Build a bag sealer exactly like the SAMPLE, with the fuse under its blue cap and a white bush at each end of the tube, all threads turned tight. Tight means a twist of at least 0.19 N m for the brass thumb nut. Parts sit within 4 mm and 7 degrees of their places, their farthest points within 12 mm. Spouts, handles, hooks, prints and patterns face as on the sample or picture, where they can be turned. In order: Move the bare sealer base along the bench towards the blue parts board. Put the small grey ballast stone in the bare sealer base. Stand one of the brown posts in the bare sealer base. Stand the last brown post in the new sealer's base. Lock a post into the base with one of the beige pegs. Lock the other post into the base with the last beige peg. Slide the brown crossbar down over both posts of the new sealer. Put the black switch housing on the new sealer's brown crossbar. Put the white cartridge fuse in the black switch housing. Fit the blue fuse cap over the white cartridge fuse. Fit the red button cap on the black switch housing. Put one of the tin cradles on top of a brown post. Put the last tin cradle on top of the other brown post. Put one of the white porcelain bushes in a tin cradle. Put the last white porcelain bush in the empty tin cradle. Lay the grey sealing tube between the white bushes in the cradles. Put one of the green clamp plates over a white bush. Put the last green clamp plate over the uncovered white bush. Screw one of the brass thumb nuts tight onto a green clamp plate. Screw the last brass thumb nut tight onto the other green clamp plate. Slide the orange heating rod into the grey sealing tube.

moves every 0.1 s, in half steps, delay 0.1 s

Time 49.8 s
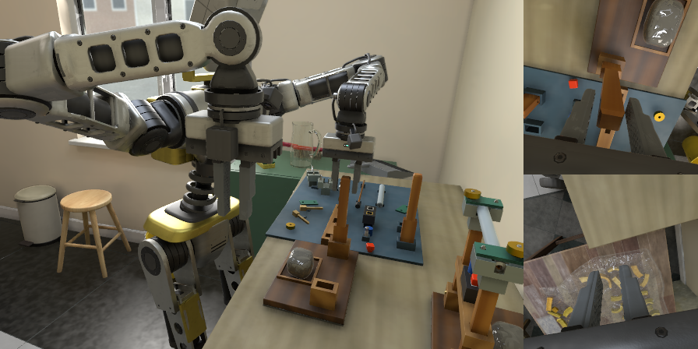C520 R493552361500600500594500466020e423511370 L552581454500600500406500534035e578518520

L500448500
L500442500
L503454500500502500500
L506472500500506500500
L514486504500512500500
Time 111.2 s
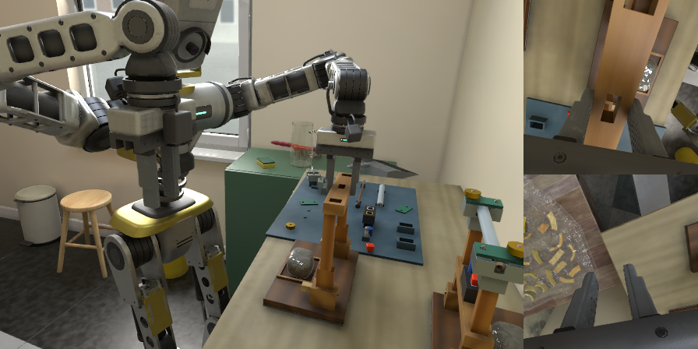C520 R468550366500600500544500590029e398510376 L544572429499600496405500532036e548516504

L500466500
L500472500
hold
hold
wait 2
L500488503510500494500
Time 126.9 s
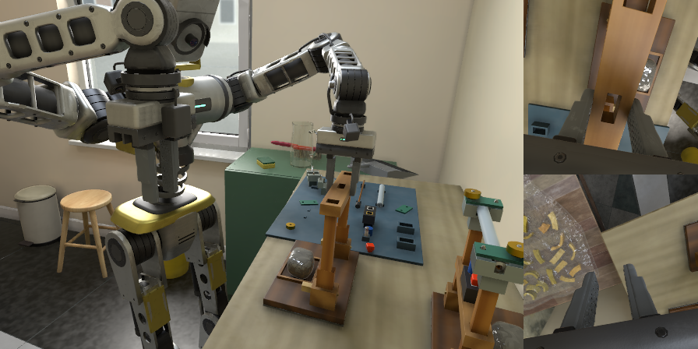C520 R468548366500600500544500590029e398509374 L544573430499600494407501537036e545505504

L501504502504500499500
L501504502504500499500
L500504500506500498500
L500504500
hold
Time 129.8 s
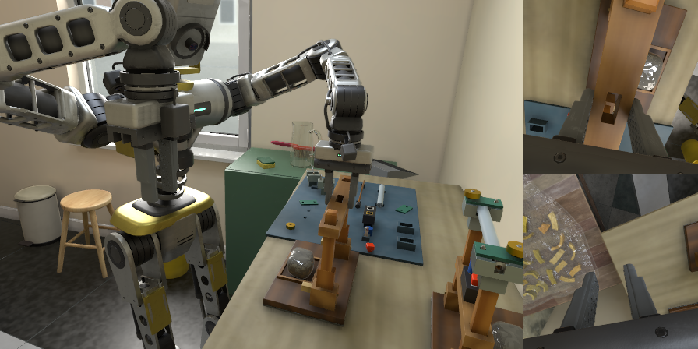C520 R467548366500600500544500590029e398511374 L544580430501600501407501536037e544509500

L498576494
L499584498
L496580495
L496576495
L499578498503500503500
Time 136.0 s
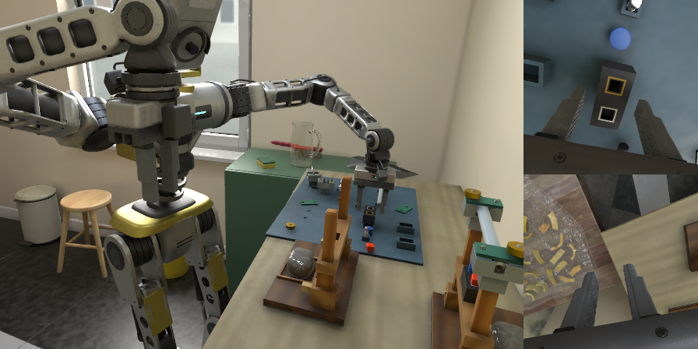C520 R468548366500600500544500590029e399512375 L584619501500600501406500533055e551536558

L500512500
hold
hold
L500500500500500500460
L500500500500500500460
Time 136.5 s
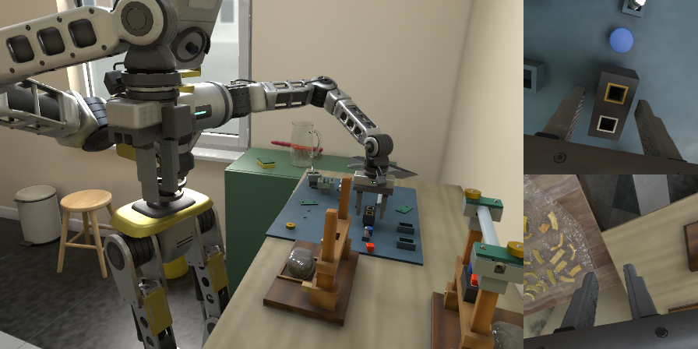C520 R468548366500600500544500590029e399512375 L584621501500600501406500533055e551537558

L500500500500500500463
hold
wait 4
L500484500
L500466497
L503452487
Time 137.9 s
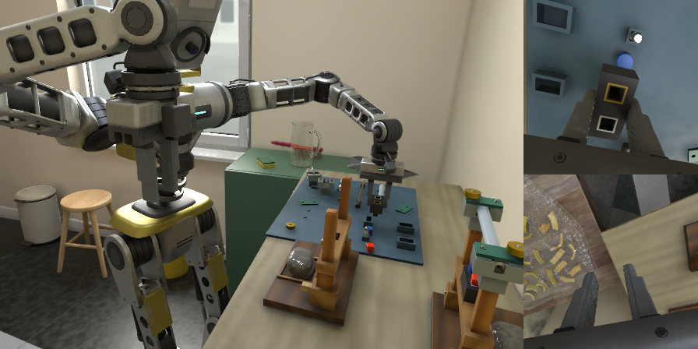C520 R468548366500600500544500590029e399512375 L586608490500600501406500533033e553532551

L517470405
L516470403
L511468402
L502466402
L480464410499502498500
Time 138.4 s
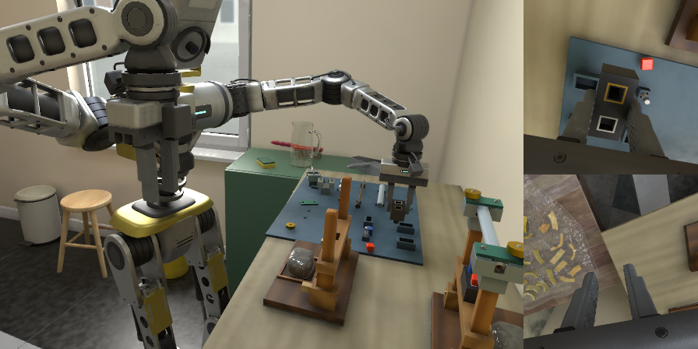C520 R468548366500600500544500590029e398512375 L590599463500600501406500533033e556530525

L457464421
L438464435
L421466449
L411468460e489466483
L408468465
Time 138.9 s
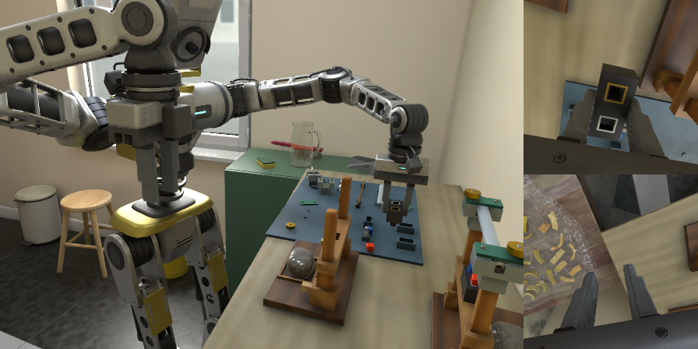C520 R468548366500600500544500590029e398512375 L577590443501600500406501534033e553526510

L406470466501502502500
L408472468
L415480470
L427490472
L449508480
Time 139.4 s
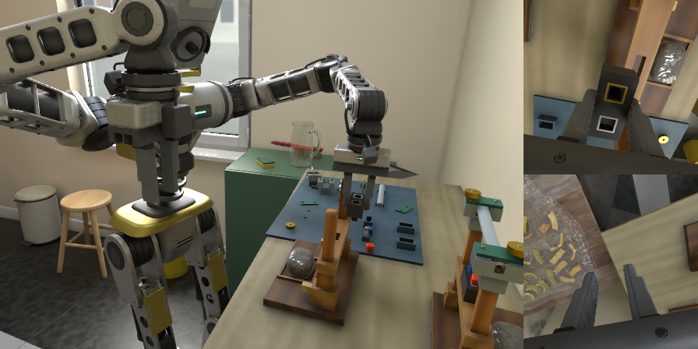C520 R468548366500600500544500590029e399512374 L552582433500600501406500535033e549518504

L470524489
L486532496
L497532500
L500520500
hold
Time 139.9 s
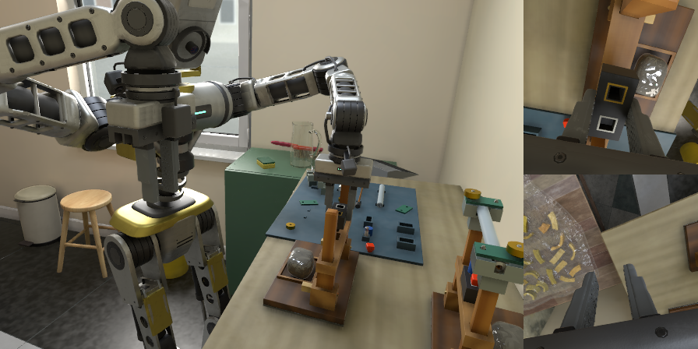C520 R468548366500600500544500590029e398512375 L544588430500600501406500535033e548520501

hold
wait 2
L501506502
L501514504
L501518504
L501516502
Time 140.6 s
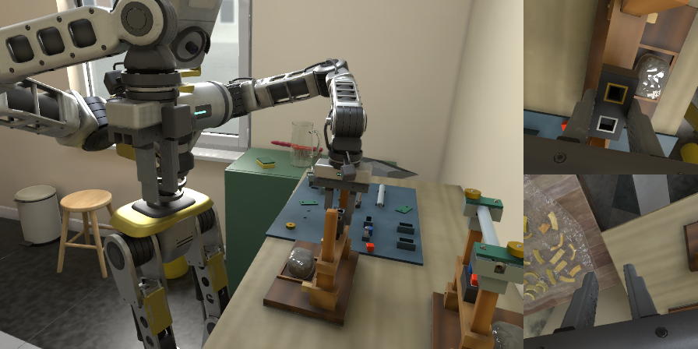C520 R468548366500600500544500590029e398512375 L544591431500600501406500535033e549521501

L500518500
L500520500
L500520500
L501524502
L501526502
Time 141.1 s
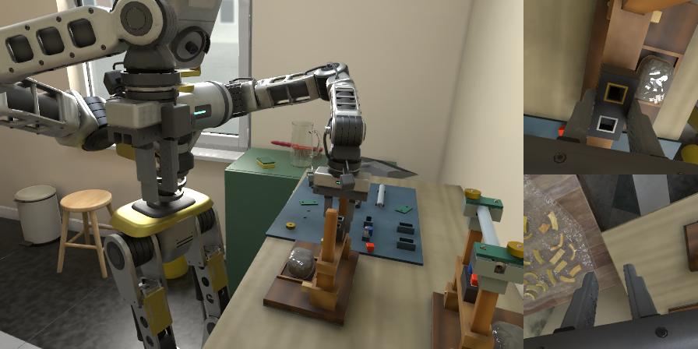C520 R468548366500600500544500590029e398512375 L544595431500600501406500535033e549523500

L501526502
L501530502
L501538502e499510493
L501540502
hold
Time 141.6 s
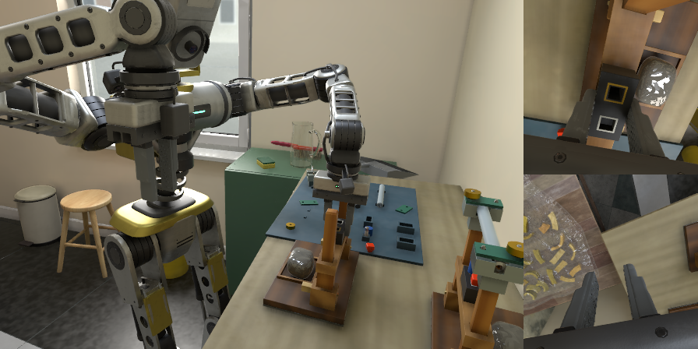C520 R467548367500600500544500590029e398512374 L544597431500600501406500535033e549524500

hold
L501520502
L501504502500500500515
L501500502
hold
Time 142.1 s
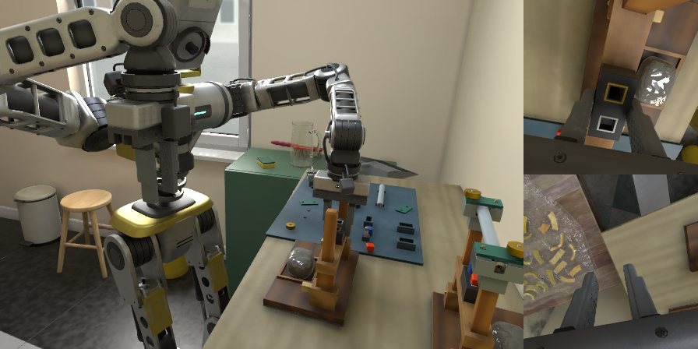C520 R468548366500600500544500590029e398512375 L544597431500600501406500535047e549523500

L500498500
hold
hold
hold
L500482500
L499462498
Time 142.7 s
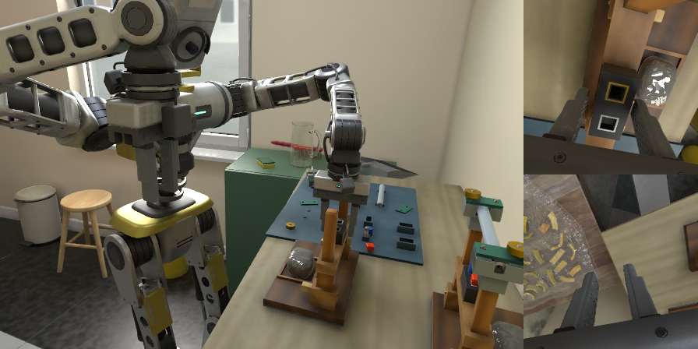C520 R468548366500600500544500590029e399512375 L544596431500600501406500535048e549523500

L499446498
L503442500
L518454503500506500500
L535470505500512500500
L563490507500522500500
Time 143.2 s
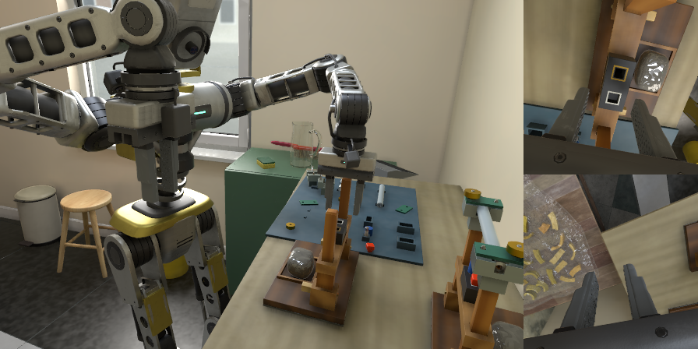C520 R468548366500600500544500590029e398512375 L547583431500600500407500538048e548518502

L584506510500530500485
L597518513500532500500
L600522513500534500500
L594524518502536499500
L583526527502538499500
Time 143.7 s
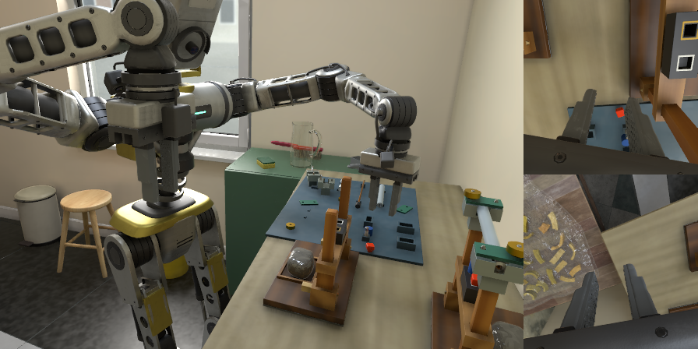C520 R468548366500600500544500590029e398512375 L571586435500600500422500562033e550524503

L563524541500538500500
L542524556500538500500
L519524573500536500500
L498524585500536500500e519496591
L483522592500536500500e512492605
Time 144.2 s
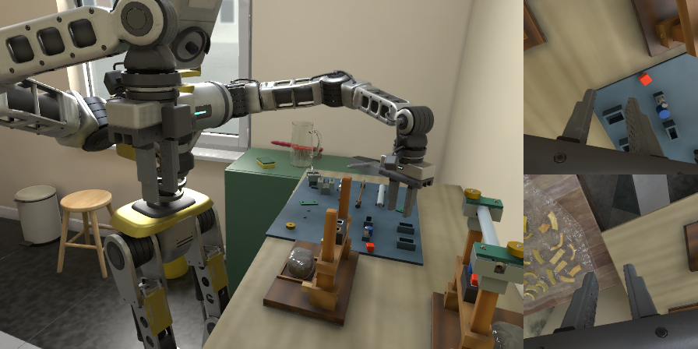C520 R468548366500600500544500590029e398512375 L583593450500600501449499586033e554529513

L474524597500536500500e506498604
L473528596500534500500
L474532587501530502500
L482540565501522502500
L489546540501514502500
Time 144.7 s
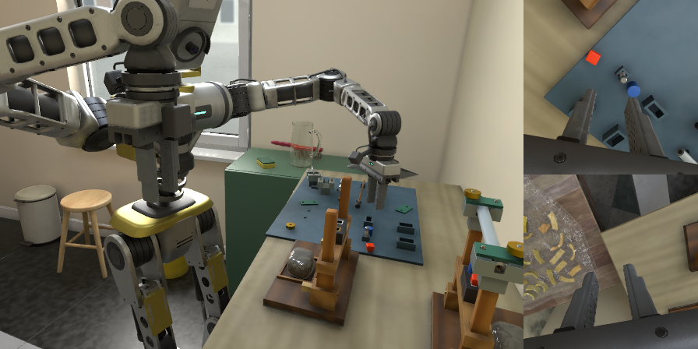C520 R468548366500600500544500590029e399512375 L577602476500600500479500598033e555531543

L494544518
L498536504500502500500
L500520500
hold
hold
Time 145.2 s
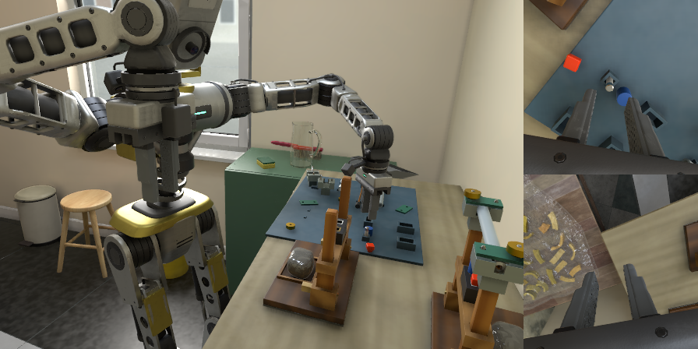C520 R468548366500600500544500590029e399512375 L576609478500600501482500598033e555534544

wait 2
L502512499
L502526499
L502536499
L502538499
L502536499
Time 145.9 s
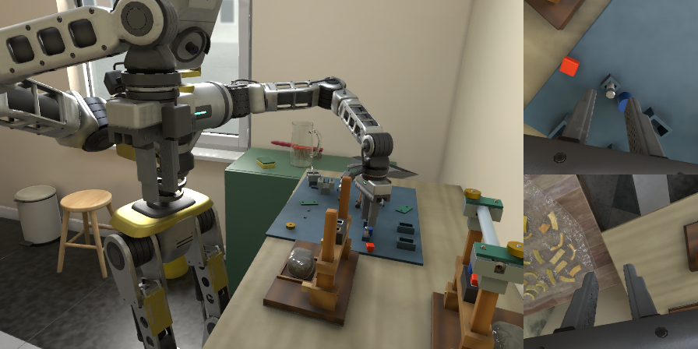C520 R468548366500600500544500590029e399512375 L576615478500600501482499598033e556536543

L500530500
L501518502
L501510502
L500504500
hold
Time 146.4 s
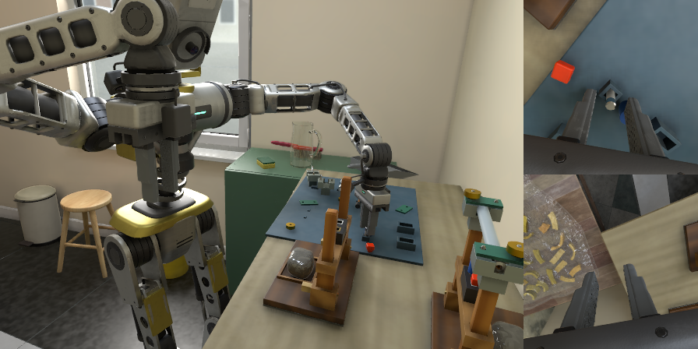C520 R468548366500600500544500590029e399512375 L576621478500600501482499598033e556539542

hold
L500500500498500501475
hold
L500500500500500500500
hold
hold
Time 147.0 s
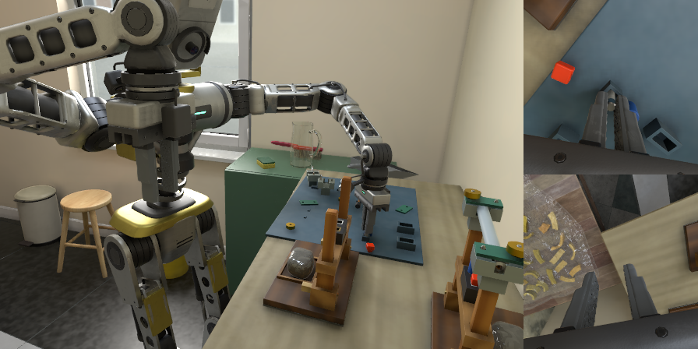C520 R468548366500600500544500590029e399512375 L576621478500600500482500598009e556539542

hold
L500484500e500486497
L500464500
L500444500
L500428500
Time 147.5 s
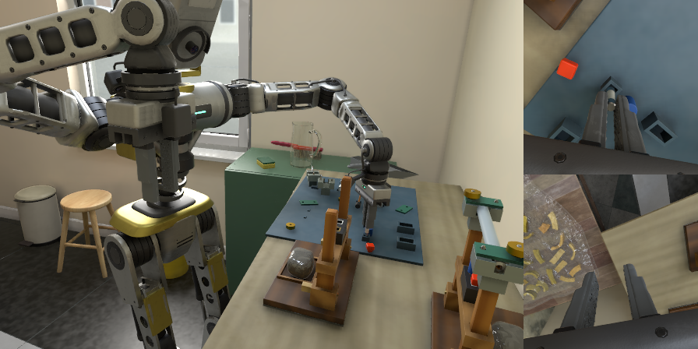C520 R468548366500600500544500590029e398512375 L576616478500600500482500598009e556536542

L499420493
L497420484
L497430459
L493442433
L491456414
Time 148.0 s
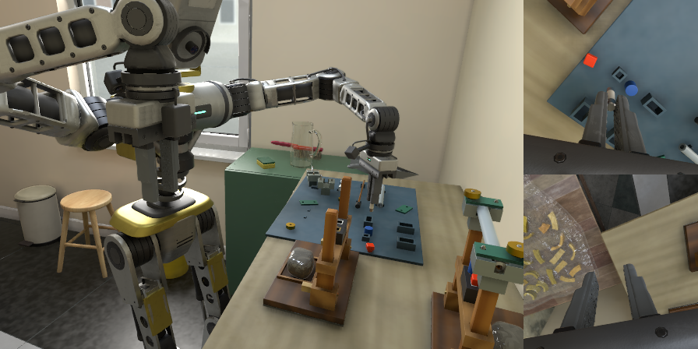C520 R468548366500600500544500590029e398512374 L576595472500600500483500598009e555529542

L487468407e499480412
L478474406e494480411
L470472408
L455472415
L443476425
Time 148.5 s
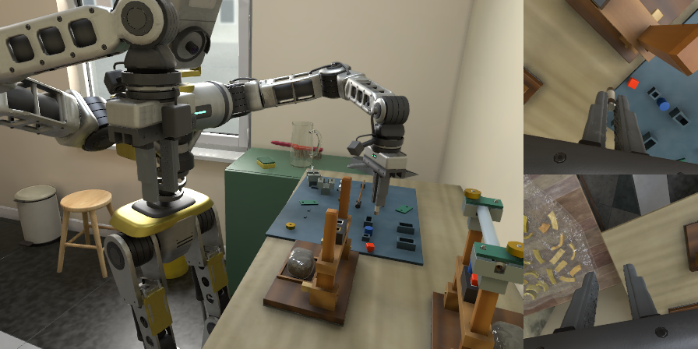C520 R468548366500600500544500590029e399512375 L569586446500600501482499598009e554524518

L430474436
L421474443
L423478452498502501500
L431486458
L445494468
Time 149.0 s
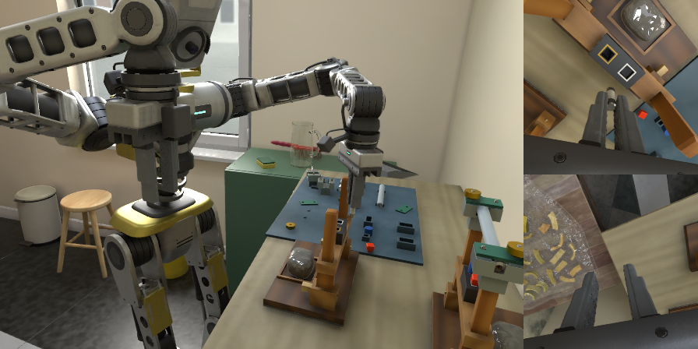C520 R468548366500600500544500590029e398512375 L550580430499600500483500599009e549521503

L461502478
L480512488e493496488
L495520497
L501514502
L501506502
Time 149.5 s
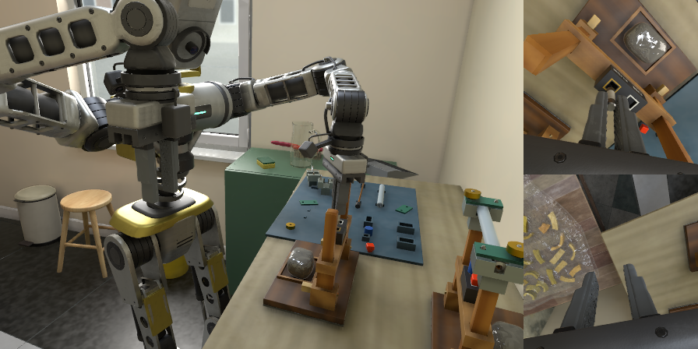C520 R468548366500600500544500590029e398512375 L542582426499600500483500599009e547520498

hold
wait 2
L500508500
L500514503
L500518503
L501518502
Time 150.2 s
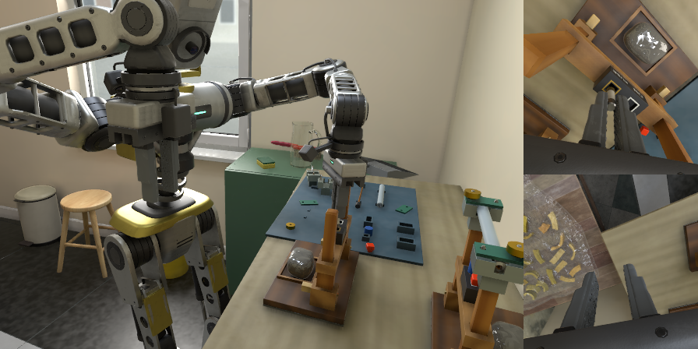C520 R468548366500600500544500590029e398512375 L542584426499600500483500599009e547521498

L500520500
L500520500
L500520500
L500518500
L500512500
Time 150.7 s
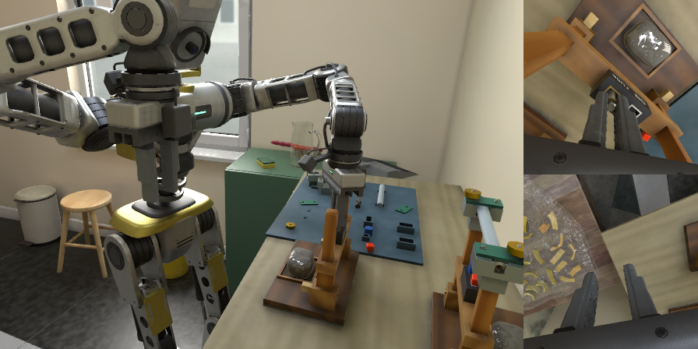C520 R468548366500600500544500590029e399512375 L543589426499600500483500599009e548524498

hold
hold
hold
L500500500500500500515
hold
hold
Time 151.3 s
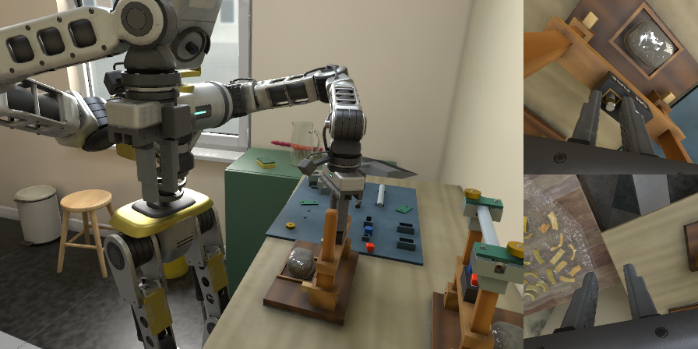C520 R468548366500600500544500590029e398512375 L543591426499600500483500599024e548524498

hold
hold
hold
L501484502
L503468500
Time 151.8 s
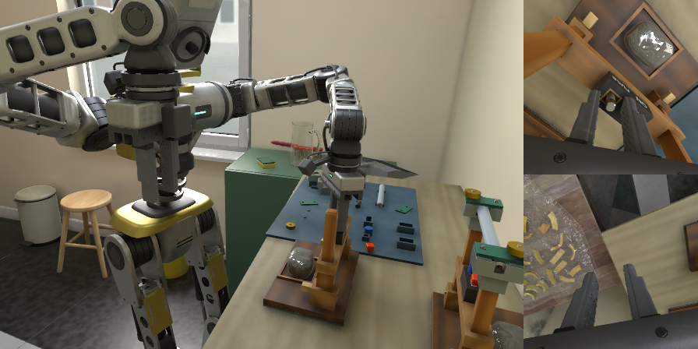C520 R468548366500600500544500590029e398512375 L543590427499600500483500599024e548524498

L502462499
L503466500
L519482505500496500500
L539500512500492500500
L559514518502490499500
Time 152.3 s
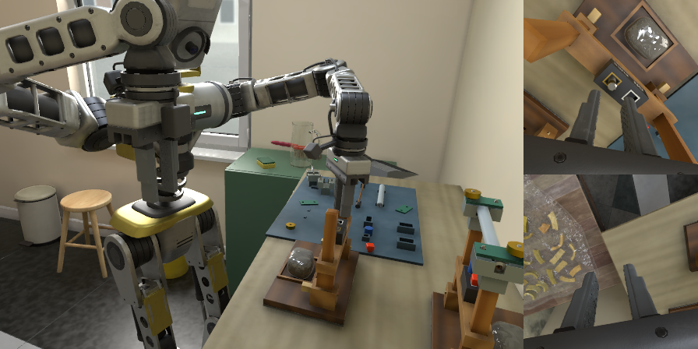C520 R468548366500600500544500590029e398512375 L546583427499600500481500598024e548521499

L575524521502488499521
L586530525500486500500
L591534525500486500500
L593536527500484500500
L590536529500484500500
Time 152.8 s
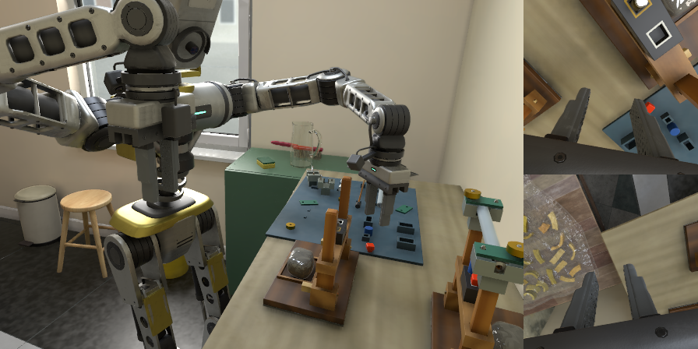C520 R468548366500600500544500590029e398512375 L568590434499600500469500595045e551527503

L581538544500482497500
L569542560500482497500
L543542576500482500500e518506558
L518540587500482500500e519500578
L499536592500482500500
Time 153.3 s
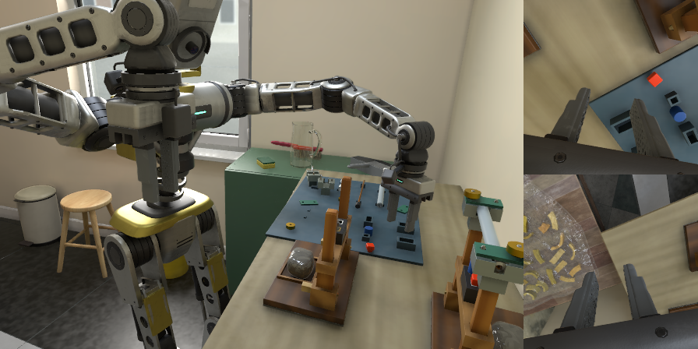C520 R468548366500600500544500590029e398512375 L586601450500600500453499588045e554533511

L487534594500484500500
L483534595502484499500
L481534592502484499500
L484530584500486500500
L487524571500488500500
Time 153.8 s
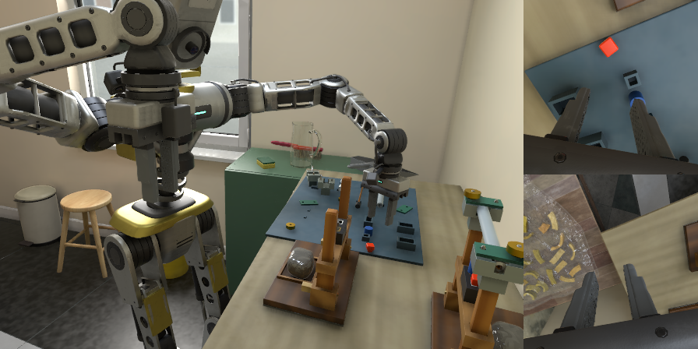C520 R468548366500600500544500590029e398512375 L582612478501600500439500579045e556534541

L490520553501492502500
L494514536501494502500
L497506518
L500502506500500500500
L500500500
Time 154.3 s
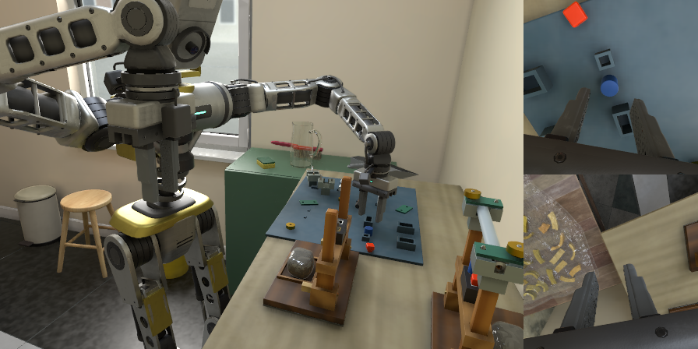C520 R468548366500600500544500590029e398512375 L580615486500600501435500576045e554535549

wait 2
L502512499
L502524499
L502534499
L500538497
L500536500
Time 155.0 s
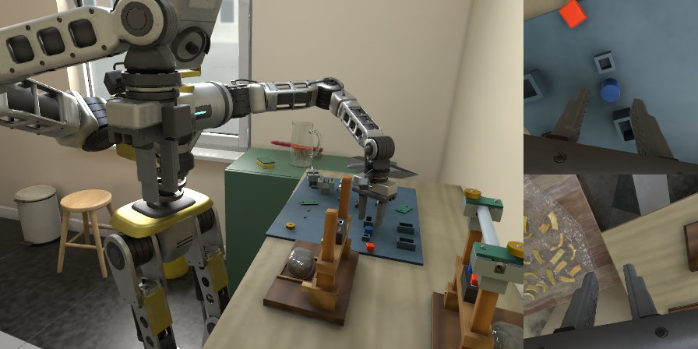C520 R468548366500600500544500590029e399512375 L580621486500600501435499576045e555538547

L500530500e502506490
L500520500
L500508500
L500504500
hold
